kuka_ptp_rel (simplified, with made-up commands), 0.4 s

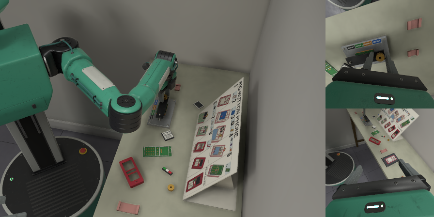R joints 68 28 -39 94 -74 89 -65, 593 -57 297, -12 79 -61, 83 42 37, 110. L joints 95 9 100 127 92 79 72, 221 597 61, 0 -1 -100, -45 89 -1, 37. Torso joints 556. Base. Camera 1100 133 1126, -58 30 -76, 46 89 0

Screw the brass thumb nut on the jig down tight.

L: PTP_REL {A1 -0.96, A2 -0.15, A3 -0.27, A4 0.02, A5 0.62, A6 0.90, A7 -40.94}
L: GRIP(15.7)
